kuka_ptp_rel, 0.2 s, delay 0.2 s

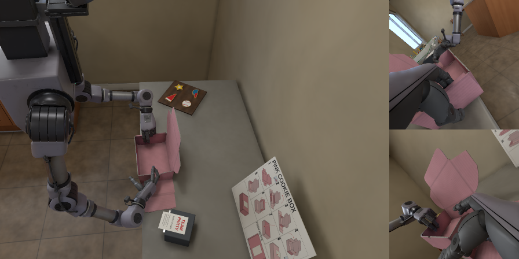R joints -13 7 54 -64 75 118, 288 -100 74, -15 98 -13, 97 17 15, 96, tips 15 -12 123, 26 105 125, 5 106 125, -11 40 66, -27 38 60. L joints -3 12 80 -122 84 73, 337 140 50, 4 -15 -99, 11 98 -14, 38, tips 15 -20 125, 23 -73 126, 5 -73 125, -11 -39 66, -27 -38 59. Torso joints 579. Base. Camera 266 -820 1252, 22 61 -76, 97 -24 8

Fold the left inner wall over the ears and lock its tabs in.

R: PTP_REL {A1 0.09, A2 -0.25, A3 -0.21, A4 -0.11, A5 -0.01, A6 -0.14}
L: PTP_REL {A1 -0.31, A2 0.19, A3 2.44, A4 -0.36, A5 0.97, A6 1.86}
L: GRIP(38.0)
L: SET_ring({ring_x 0.1, ring_y 0.7, ring_z 0.9})
SET_base({forward 0.3, left -0.1, turn_left -0.02})
